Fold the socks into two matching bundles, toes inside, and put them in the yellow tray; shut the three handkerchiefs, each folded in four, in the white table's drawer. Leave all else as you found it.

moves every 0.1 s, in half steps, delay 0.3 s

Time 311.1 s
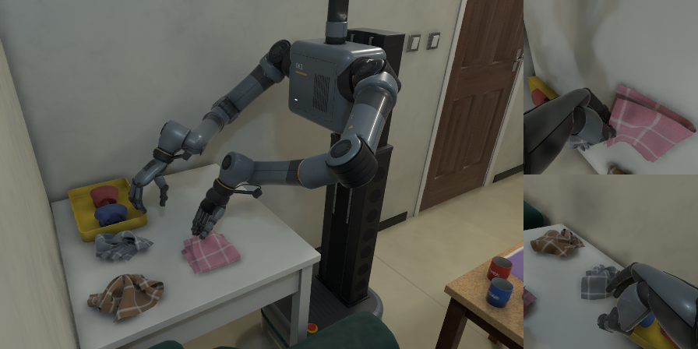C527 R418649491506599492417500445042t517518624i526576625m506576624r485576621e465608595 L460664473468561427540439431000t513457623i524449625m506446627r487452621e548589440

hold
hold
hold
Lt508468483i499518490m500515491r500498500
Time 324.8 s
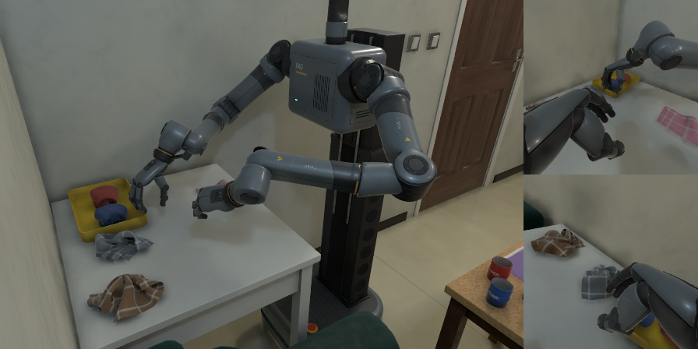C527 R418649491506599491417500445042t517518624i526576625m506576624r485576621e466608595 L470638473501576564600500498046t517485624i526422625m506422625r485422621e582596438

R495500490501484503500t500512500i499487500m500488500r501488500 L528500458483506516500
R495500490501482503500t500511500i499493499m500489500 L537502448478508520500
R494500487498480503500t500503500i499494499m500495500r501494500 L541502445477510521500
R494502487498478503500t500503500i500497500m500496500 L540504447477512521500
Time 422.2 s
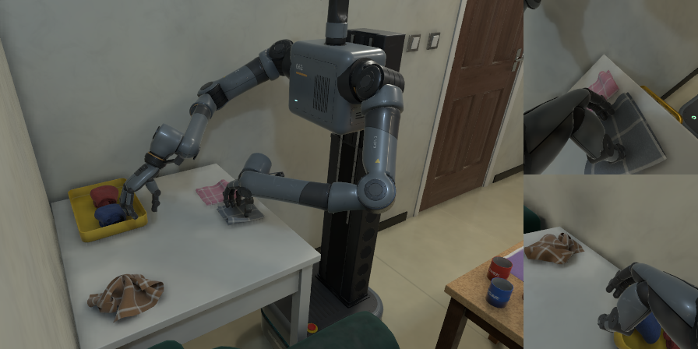C527 R414649484505600492417500445042t517518623i526576625m506576625r485576621e455593589 L484669520493600496551500414058t517490623i527416625m506416625r484417621e571617455

L493430477
L489436465
L486444454
L486454454
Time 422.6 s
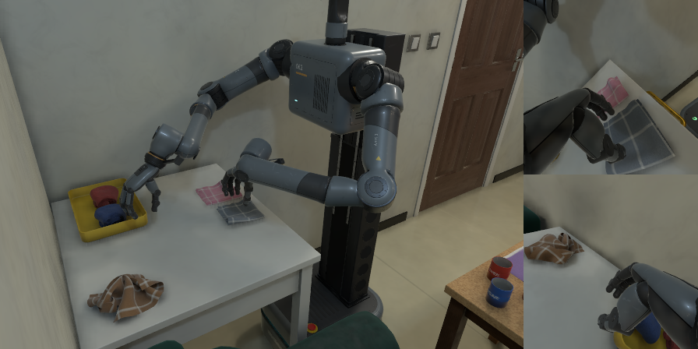C527 R414649484505600492417500445042t517518623i526576625m506576625r485576621e455593589 L483654517493600496551500414057t517490623i527417624m506416625r484417621e569613451

L488468462
L492482474
hold
hold
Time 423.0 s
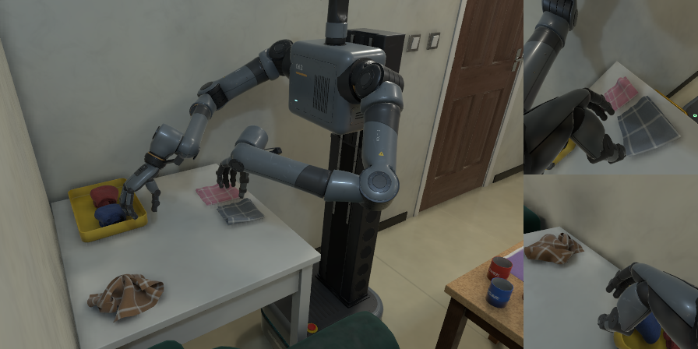C527 R414649484505600492417500445042t517518623i526576625m506576625r485576621e455593589 L480644508493600496551500414057t517490623i527417624m506416625r484417621e568609447

L500500500
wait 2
R504496498500498500500e506510499
R510488495498496499500e512522500
R515482495497494501500e519534500
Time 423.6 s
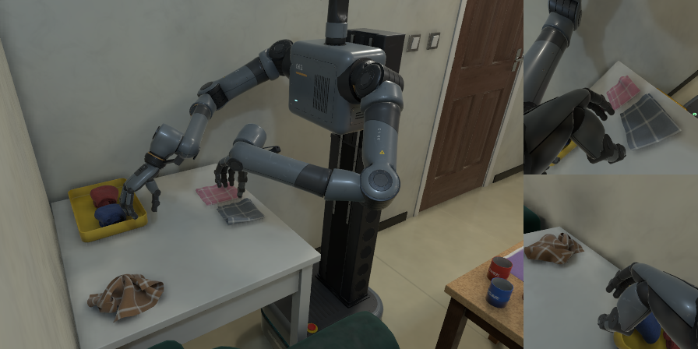C527 R414649484505600492417500445042t517518623i526576625m506576625r485576621e455593589 L480643506493600496551500414057t517490623i527417624m506416625r484417621e568608446

R511476502497492501500e528544503
R504474512497494501500e536552506
R492476528496496502500e542558507
R478480547499500502500e548560511
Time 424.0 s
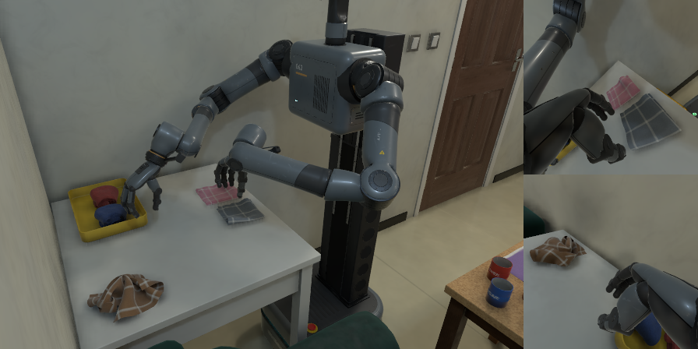C527 R416646483506599491419499442042t517518623i526576625m506576625r485576621e459600589 L480643506493600496551500414057t517490623i527417624m506416625r484417621e568608446

R469488565500504500500e550554510
R465498575503506499500e549548512
R468506579504508500500e543540510
R474510569504508500500e537530509
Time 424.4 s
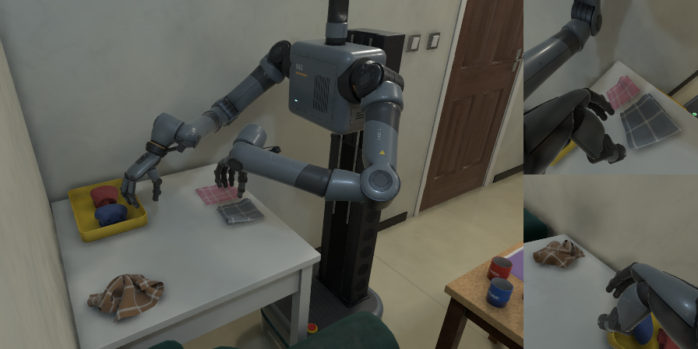C527 R413641490505599489420497440042t517518623i526576625m506576625r485576621e469613591 L480643506493600496551500414057t517490623i527417624m506416625r484417621e568608446

R484508549504506498500e523518505
R494504522503502499500e511508502
R499502506
hold
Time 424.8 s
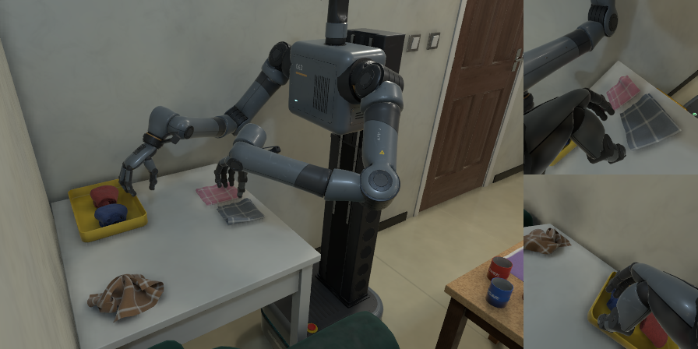C527 R407643506505599491417499445042t517518623i526576625m506576625r485576621e477619594 L480643506493600496551500414057t517490623i527417624m506416625r484417621e568608446

hold
L494500482501496503500
L489500460501492506500
L482500437505488508500
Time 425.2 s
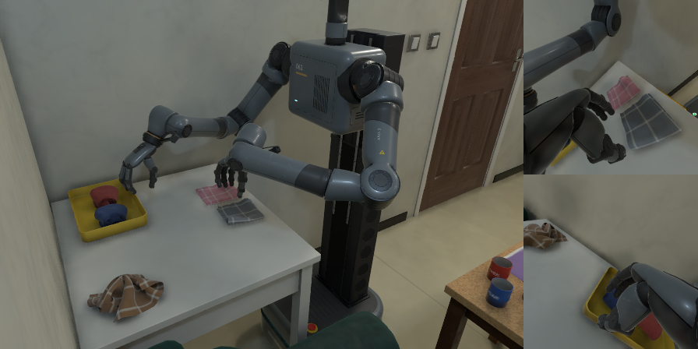C527 R406643508505599492416500445042t517518623i526576625m506576625r485576621e478620594 L480643506493600496551500414057t517490623i527417624m506416625r484417621e568608446

L478500421505486510500
L476500413504484512500
L475500414504484512500
L475500414505484510500
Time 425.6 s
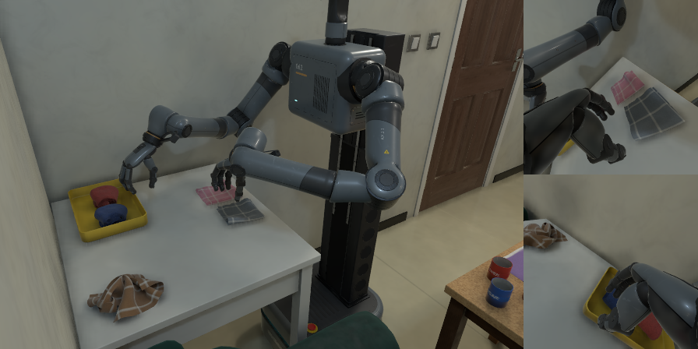C527 R406643508505600492416500445042t517518623i526576625m506576625r485576621e478620594 L476643496489599498557504418057t517490623i527417624m506416625r484417621e573607444

L475500414505484510500
L475500414504484512500
L475500414504484512500
L477500415504484512500
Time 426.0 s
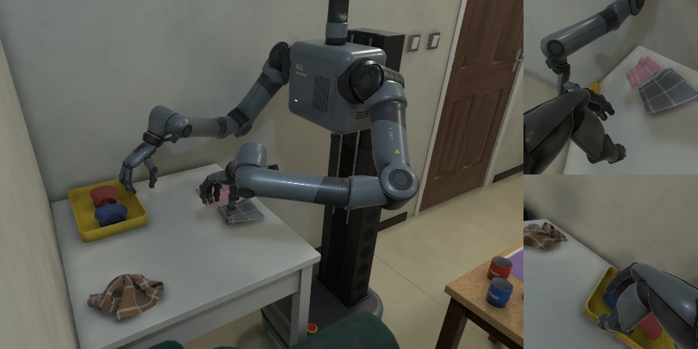C527 R406643508505600492416500445042t517518623i526576625m506576625r485576621e478620594 L471643477481598500566513426057t517490623i527417624m506416625r484417621e578607444

L477500415504484512500
L477500415504484509500
L476498417504484509500
L480498434504486509500
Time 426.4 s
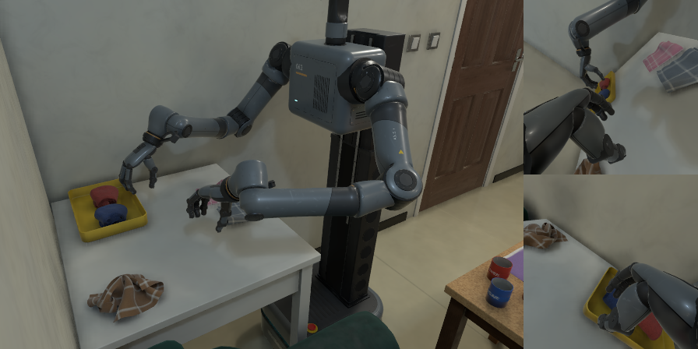C527 R406643508505600492416500445042t517518623i526576625m506576625r485576621e478620594 L466643460473596501572521434057t517490623i527417624m506416625r484417621e579607444

L486502454503490507500
L493500477
L499498494499498502500
L500498500
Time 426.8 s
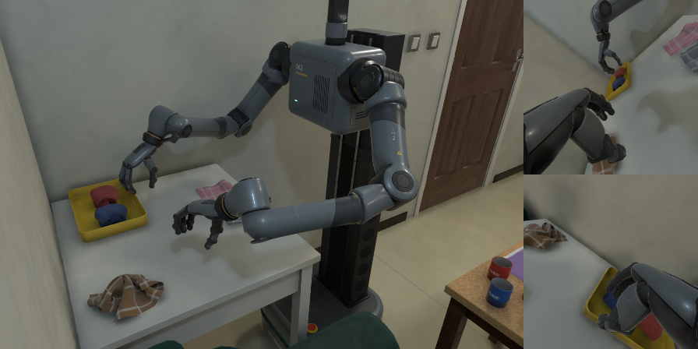C527 R406643508505600492416500445042t517518623i526576625m506576625r485576621e478620594 L460643443466594501577528443057t517490623i527417624m506416625r484417621e576608445

hold
hold
L498498503
L491492511502502504500
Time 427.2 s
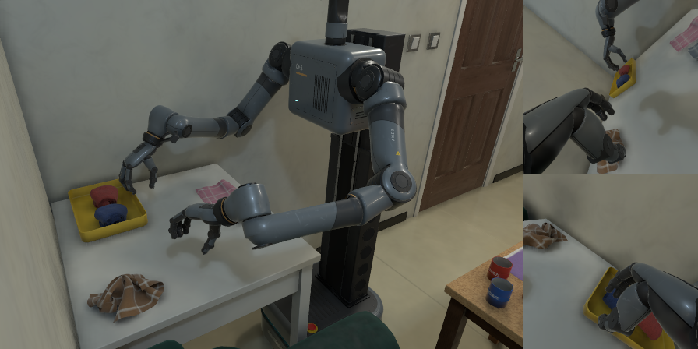C527 R406643508505600492416500445042t517518623i526576625m506576625r485576621e478620594 L459643440465594501578530445057t517490623i527417624m506416625r484417621e576608445

L481484519505506508500e489498498
L472476530507506511500e485492493
L464468536508508514500e481488493
L458460542511508516500e476486492
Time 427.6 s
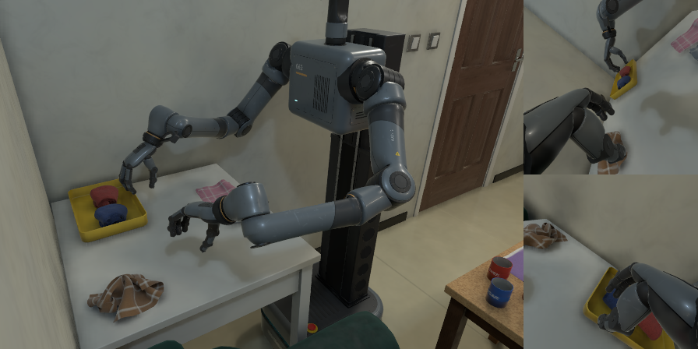C527 R407643508505600492416500445042t517518623i526576625m506576625r485576621e478620594 L457641442462593503576533444057t517490623i527417624m506416625r484417621e574608445

L453454546515508518500e473484490
L451452549516506519500e470482488
L447452547517504518500e467480489
L447454545518502516500e464476490
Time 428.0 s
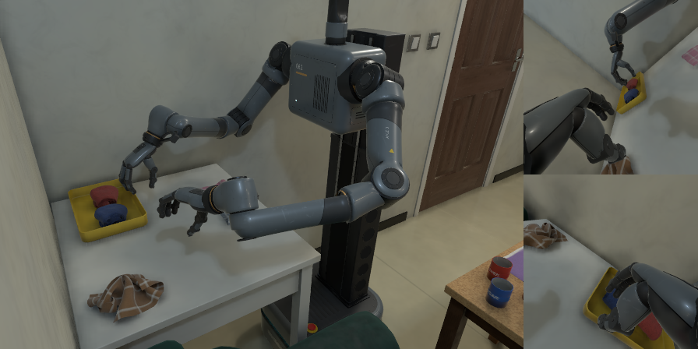C527 R406643508505600492416500445042t517518623i526576625m506576625r485576621e478619594 L449634450453588511569544443057t517490623i527417624m506416625r484417621e571606444

L446460537518498513500e464472490
L447468528517494511500e464470490
L449476518517490506500e464468490
L450488505516486501500e464464490
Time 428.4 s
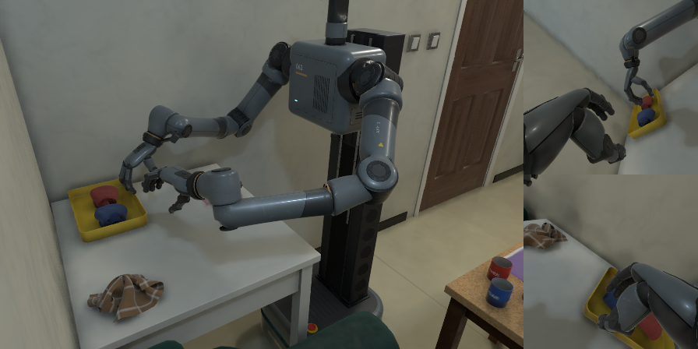C527 R406643508505600492416500445042t517518623i526576625m506576625r485576621e478620594 L435622461443578525561561450057t517490623i527417624m506416625r484416621e561599441

L452502494512482496500e466462491
L457516483508480491500e468462492
L464528471505478484500e469460493
L473536460503474480500e472458492
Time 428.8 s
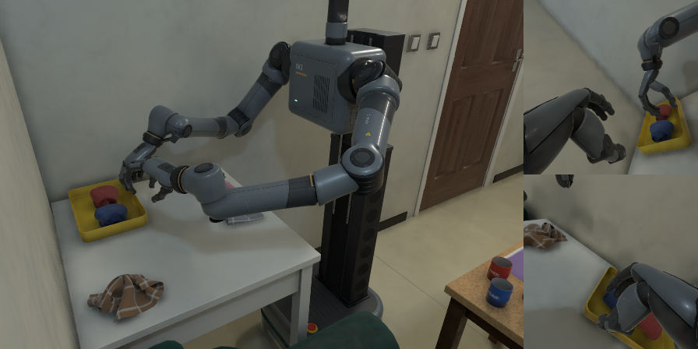C527 R406643508505600492416500445042t517518623i526576625m506576625r485576621e478620594 L425619463440574528564567462057t517490623i527417624m506416625r484416621e555593439

L481544451499474478500e478458494
L492550444498474477500e480460495
L500548439496474476500e484460495
L507546439494476475500
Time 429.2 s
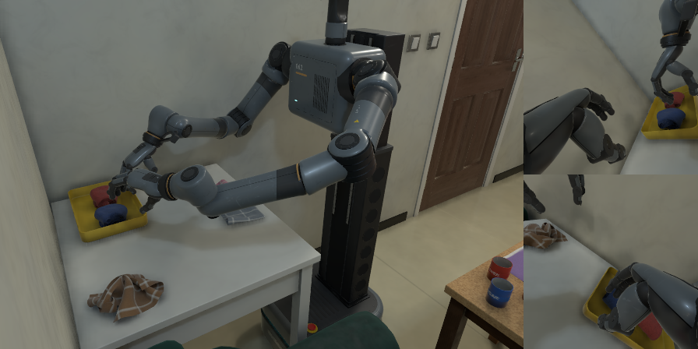C527 R406643508505600492416500445042t517518623i526576625m506576625r485576621e478620594 L418627456445581521577559476057t517490623i527417624m506416625r484416621e548584437

L515544441494478475500
L520538442493478477500
L521532447494482480500
L521526454494486482500e494476499
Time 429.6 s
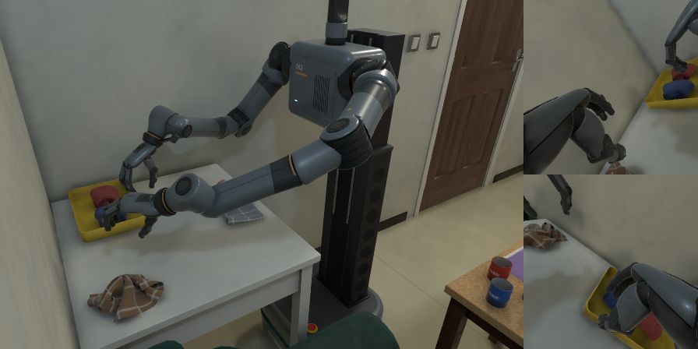C527 R406643508505600492416500445042t517518623i526576625m506576625r485576621e478620594 L420639440460591508591541491057t517490623i527417624m506416625r484416621e543574436

L520518463495488485500e497484498
L516514477497492489500e498488499
L508506486497496493500e497490501
L503504495e497496501
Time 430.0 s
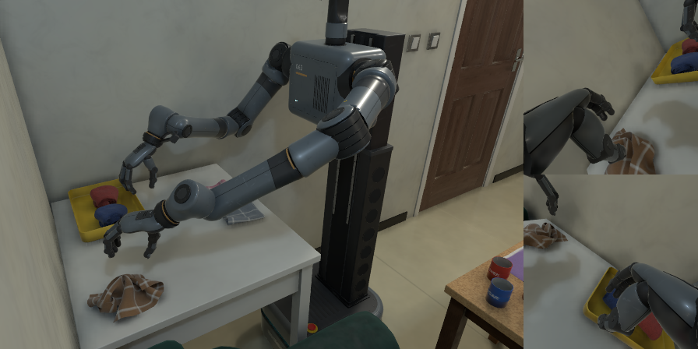C527 R406643508505600492416500445042t517518623i526576625m506576625r485576621e478620594 L424645431471596501596529500057t517490623i527417624m506416625r484416621e542570436

hold
hold
hold
L496508500501500498500
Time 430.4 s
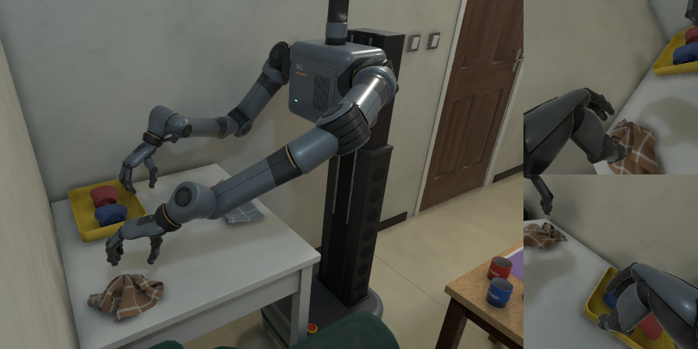C527 R406643508505600492416500445042t517518623i526576625m506576625r485576621e478620594 L426647428475597499597525503057t517490623i527417624m506416625r484416621e542568436

L488518497502500497500
L480528495500500496500
L478538494500500496500
L481542493500498496500
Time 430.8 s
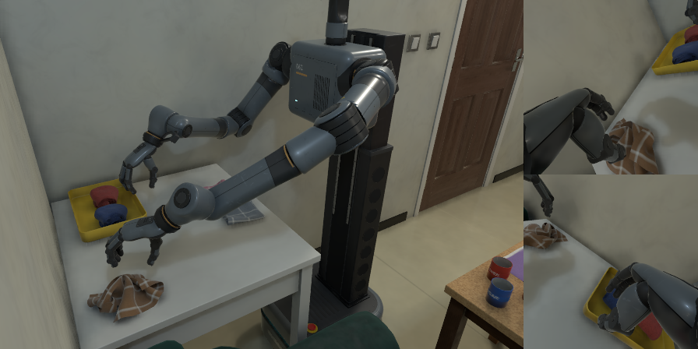C527 R407643508505600492416500445042t517518623i526576625m506576625r485576621e478620594 L425649427476597500597524503057t517490623i527417624m506416625r484416621e538567438

L485542493500498496500
L489544495
L491542495
L495536497
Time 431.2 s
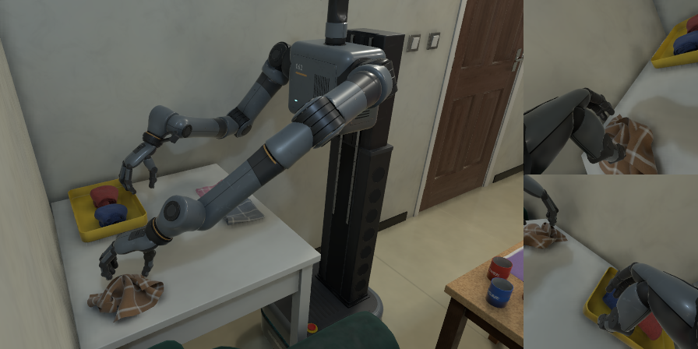C527 R406643508505600492416500445042t517518623i526576625m506576625r485576621e478620594 L421658426480598500598520504057t517490623i527417624m506416625r484416621e526568446

L497526498
L498514499
hold
hold
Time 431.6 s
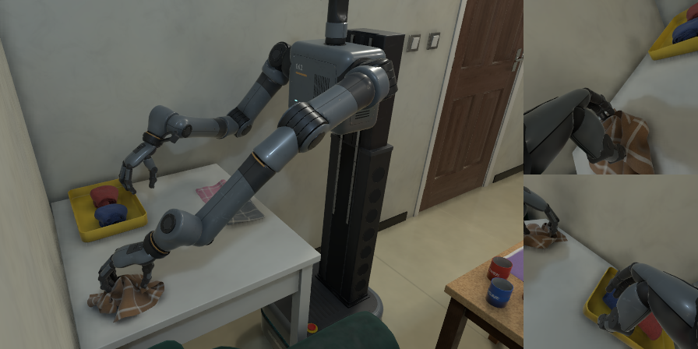C527 R406643508505600492416500445042t517518623i526576625m506576625r485576621e478620594 L420665426480598500598520504057t517490623i527417624m506416625r484416621e522573452

hold
L502504501
L502510501
L500512500
L500508500
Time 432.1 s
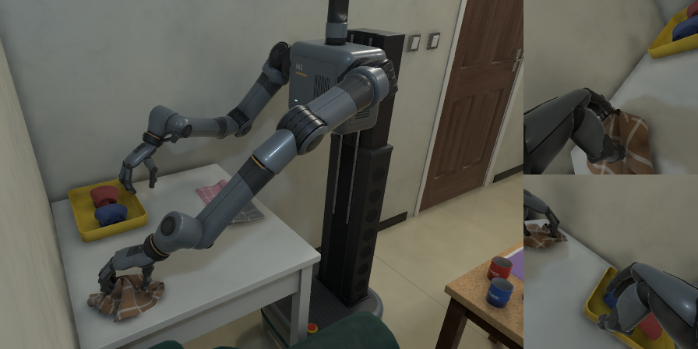C527 R406643508505600492416500445042t517518623i526576625m506576625r485576621e478620594 L420666425480598500598520504057t517490623i527417624m506416625r484416621e522575453

L500504500
L500504500
L500504500
hold
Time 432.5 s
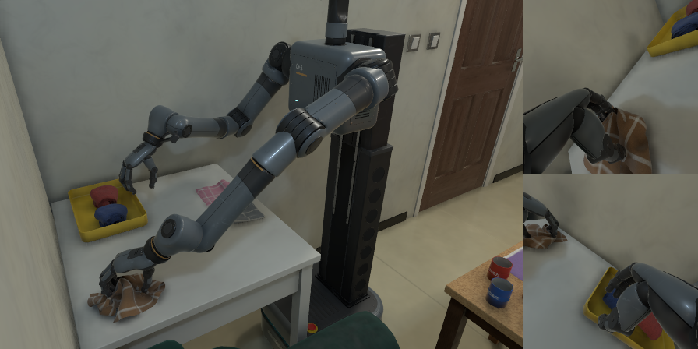C527 R406643508505600492416500445042t517518623i526576625m506576625r485576621e478620594 L420669426480598500598520504057t517490623i527417624m506416625r484416621e521578455

L500504500
hold
L500502500
hold
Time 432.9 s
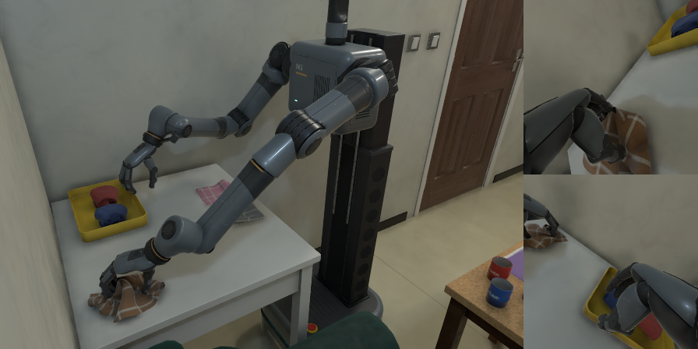C527 R406643508505600492416500445042t517518623i526576625m506576625r485576621e478620594 L420669425480598500598520504057t517490623i527417624m506416625r484416621e521578455

hold
hold
hold
L500502500
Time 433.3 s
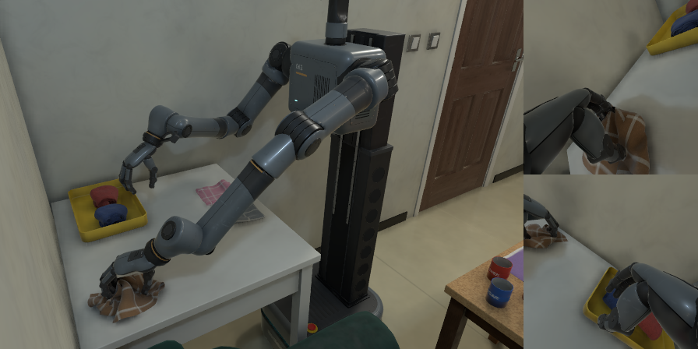C527 R406643508505600492416500445042t517518623i526576625m506576625r485576621e478620594 L420670425480598500598520504057t517490623i527417624m506416625r484416621e521579456

L507504504499498497500
L517506511499494494500
L531510519502490489500
L543508529502486485500
L550506533501482484500
L553504528501478487500t501504501
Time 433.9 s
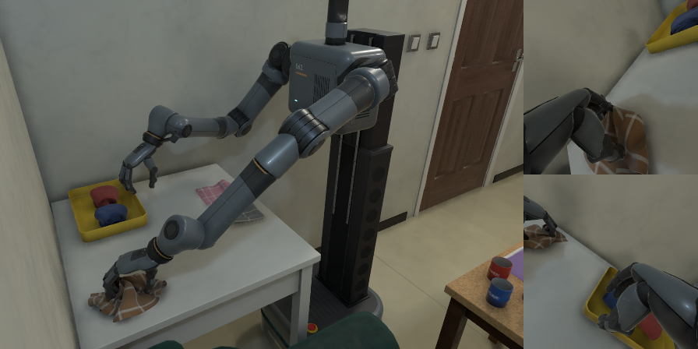C527 R406643508505600492416500445042t517518623i526576625m506576625r485576621e478620594 L422670427483599499598517507055t516488623i527417624m506416625r484416621e523577453

L552504530502474489500
L551504532501468494500t501502500
L549504530502466497500
L549504528502466497500
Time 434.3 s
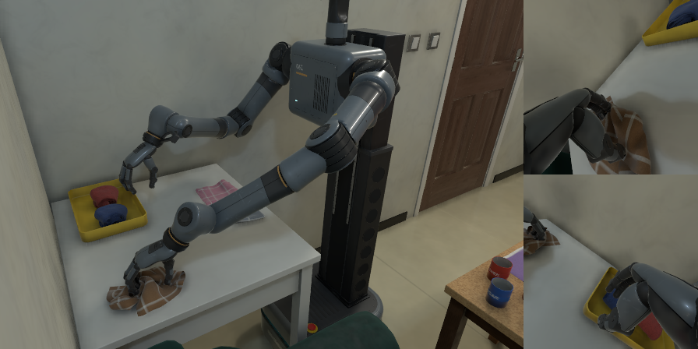C527 R406643508505600492417500445042t517518623i526576625m506576625r485576621e478620594 L435671434495600498597505524057t517490624i527417624m506416625r484416621e540582440

L545504526502468497500
L539506524501468498500
L536506522501466498500
L534506521503466499500t499500500
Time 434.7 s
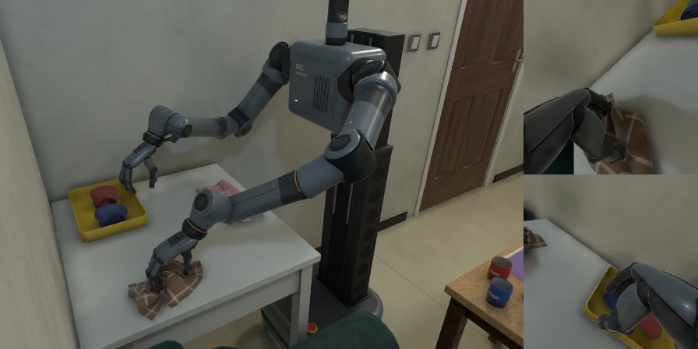C527 R406643508505600492416500445042t517518623i526576625m506576625r485576621e477620594 L444671440498600498589503545058t517491624i527417624m506416625r484416621e547585438

L532506520501466498500
L532506520501466498500
L530506521501468498500
L531506519501466498500
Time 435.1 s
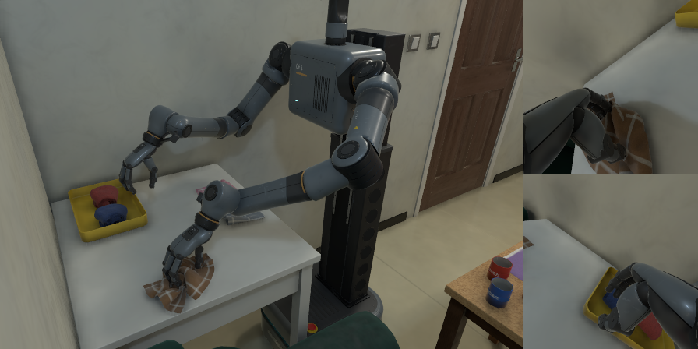C527 R406643508505600492416500445042t517518623i526576625m506576625r485576621e478620594 L452671445499600499575502566057t517490623i527417624m506416625r484416621e552589438

L529506518500466500500
L529506518501466498500t501501500
L527506517501466498500
L527506517501468498500
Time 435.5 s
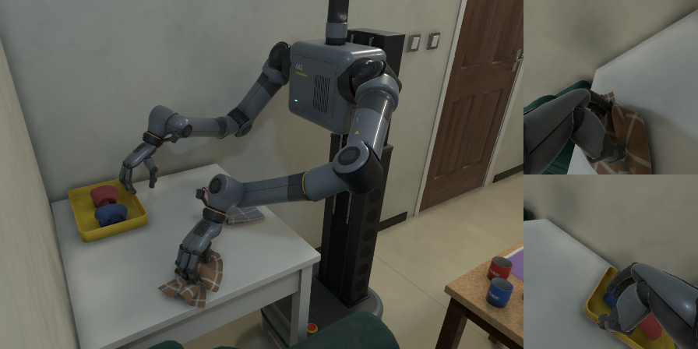C527 R406643508505600492416500445042t517518623i526576625m506576625r485576621e478620594 L459671449499600500554501584057t516489623i527417624m506416625r484416621e553594440

L529506518501468498500
L528506515500466500500t500502500
L528506515500466500500
L528506515501466498500i500500501
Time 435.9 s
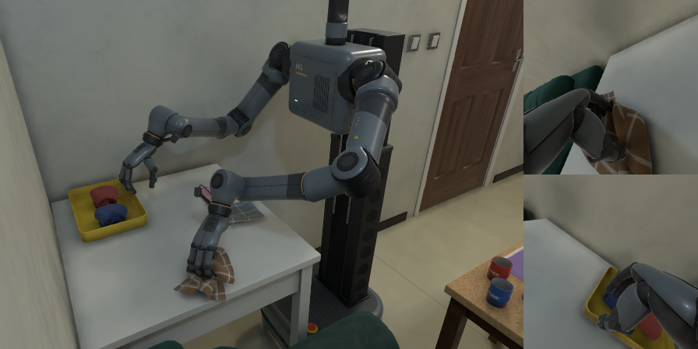C527 R406643508505600492416500445042t517518623i526576625m506576625r485576621e478620594 L464671452500600500534500594057t517489623i527416624m506416625r484416621e553597442

L528508515501466498500
L527506514499466497500t499502501
L528506515499468497500
L528508512500468500500
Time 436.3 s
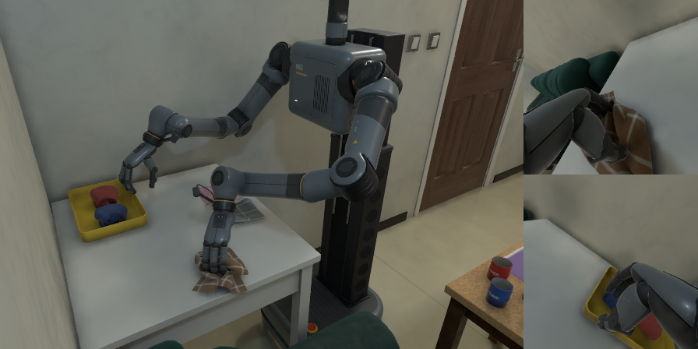C527 R406643508505600492416500445042t517518623i526576625m506576625r485576621e478620594 L470671455499600500505500600058t517490623i527416625m506416624r484416621e553602446

L528508512500466500500t499500500i500499500m500501500r500502500
L528508512501466498500t500490499i500504499m500503499r500504500
L526508511501466498500t501478497i499510499m500506499
L526506511501466498500t502469494i499516498m500509499r500504500
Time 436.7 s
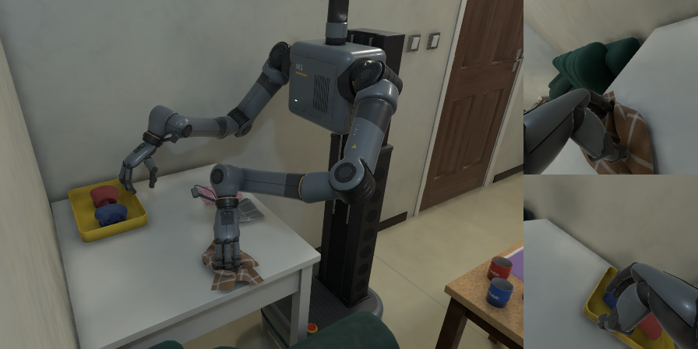C527 R407643508505600492416500445042t517518623i526576625m506576625r485576621e478620594 L476671458499600500480500598058t517491624i527416625m506416625r484417621e553607449

L523506509499470497500t501479496m500509500r501506500
L517506506499478497500t500493499m500508500r501510500
L511504505501486498500t499503501m500507500r501511500
Lt499506502r501509500
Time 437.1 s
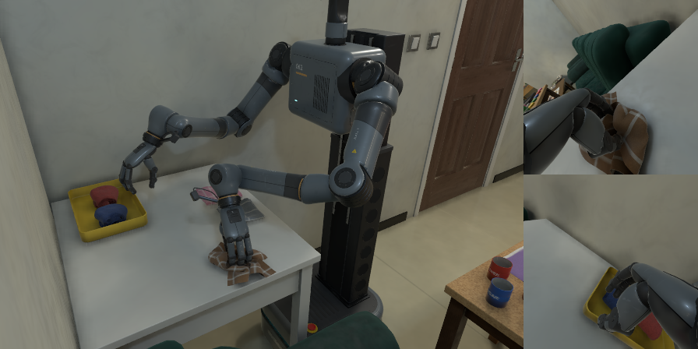C527 R406643508505600492416500445042t517518623i526576625m506576625r485576621e478620594 L481671460500600500457500590021t519465620i526430624m506425623r485422621e554611453

L501504503500498500500t499506502i500500501m500503501r501506500
Lt499505502i500499501r500504500
Lt500504501r500503500
L500504500r500503500e492484486
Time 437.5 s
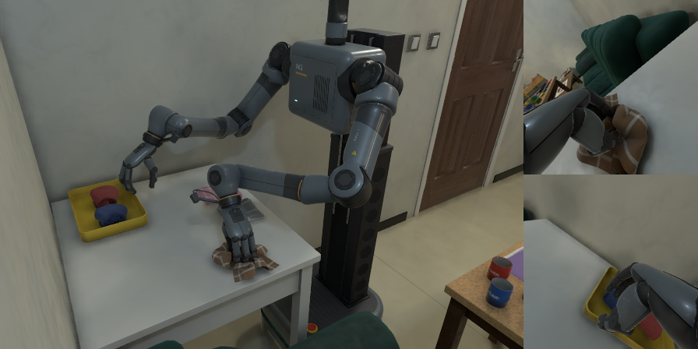C527 R406643508505600492416500445042t517518623i526576625m506576625r485576621e478620594 L482671460500600500452500587020t518468621i525432623m506431623r486432621e554612454

Lm500501500
hold
Lt500502501
hold
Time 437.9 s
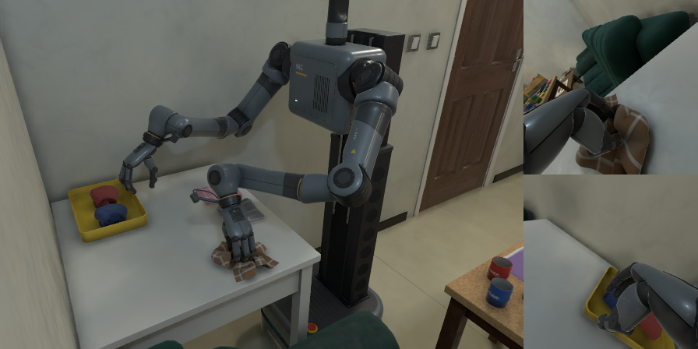C527 R407643508505600492416500445042t517518623i526576625m506576625r485576621e478620594 L482671460500600499451501587023t517472623i525432624m506432624r486436621e553610453

hold
L500504500500506500500
L500504496500512500500r500501500
L500504493501518498500
L501502491501524498500
L502502489500526500500
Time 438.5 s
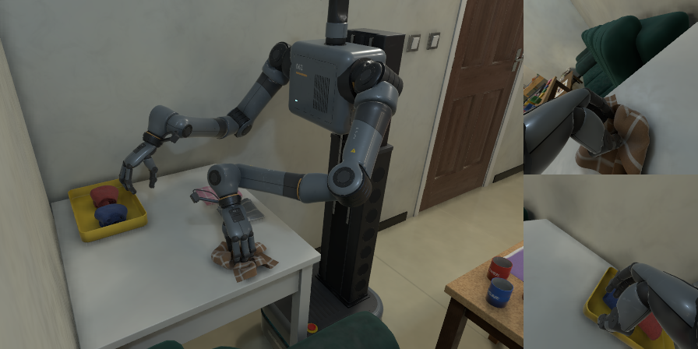C527 R406643508505600492416500445042t517518623i526576625m506576625r485576621e477620594 L482671460500600500453500588023t517472623i525432624m506433624r486437621e553610452

L502504489500528500500
L502502489500528500500
L502502489500526500500
L499502490500526500500
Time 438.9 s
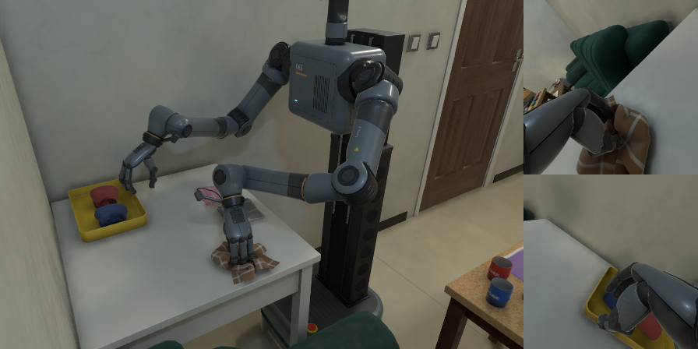C527 R406643508505600492416500445042t517518623i526576625m506576625r485576621e478620594 L482671458500600500468500595025t517474624i525432624m506433624r486438621e556607449

L500502488500526500500
L502502489500526500500
L501502491500526500500
L500502493500520500500
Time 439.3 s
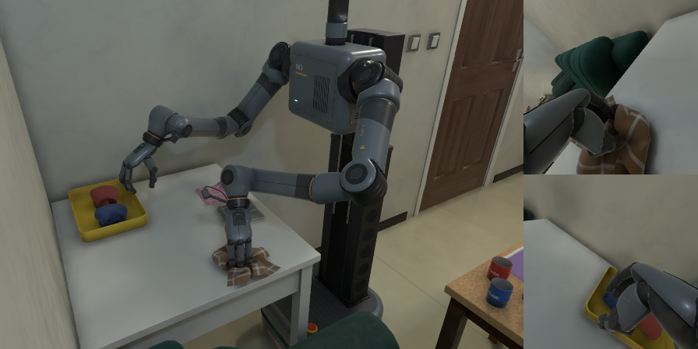C527 R406643508505600492416500445042t517518623i526576625m506576625r485576621e478620594 L482671456500600500490500599026t517475624i525432624m506433624r486438621e560603444

L500502493500514500500
L500502496500508500500
L501502498
hold
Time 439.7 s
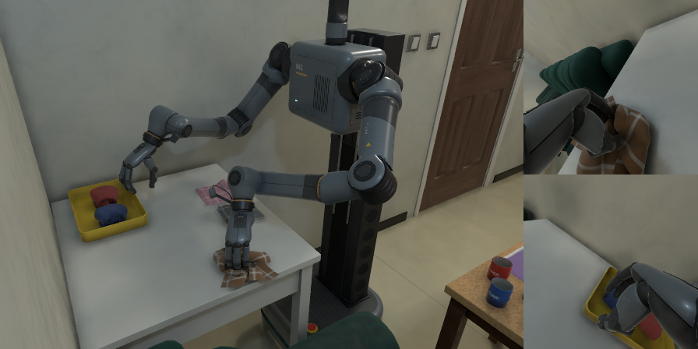C527 R407643508505600492416500445042t517518623i526576625m506576625r485576621e478620594 L483671454500600500505499600026t517475624i525432624m506433624r486438621e563601441

hold
hold
L500500500e506514509
Le519536523
Le526552535
